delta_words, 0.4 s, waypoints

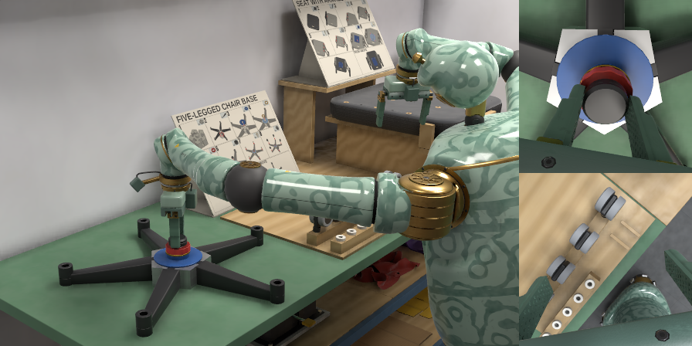R 375 484 1852, -5 97 22, 98 0 19, 110. L -183 663 1492, 0 100 1, 7 -1 100, 40. Base. Camera 758, 0 32 95, 100 0 0

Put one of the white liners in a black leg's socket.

R right 1 tipaway 0 L up 7 tipaway 0 open 11 B500501500
